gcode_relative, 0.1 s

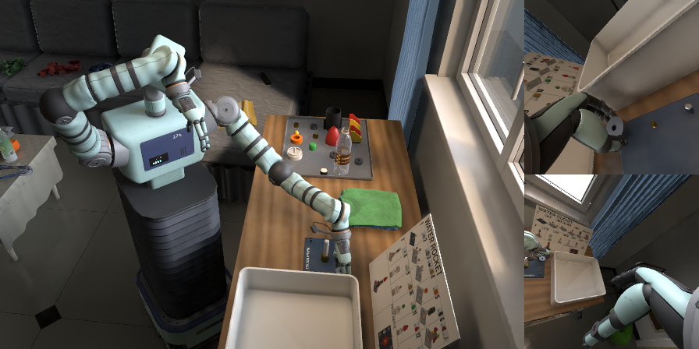R 405 -10 568, 0 0 -100, 100 0 0, 81, tips 13 -10 103, 18 89 104, 3 90 105. L 662 320 52, 0 0 -100, -96 29 0, 28, tips 13 -19 104, 18 -60 105, 4 -60 105. Base. Camera 1327 -385 1242, -66 41 -63, 54 84 -2

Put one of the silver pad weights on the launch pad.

T2 G91 G1 X0.7 Y0.0 Z-0.4 A0.0 B0.0 C0.0 S13.3
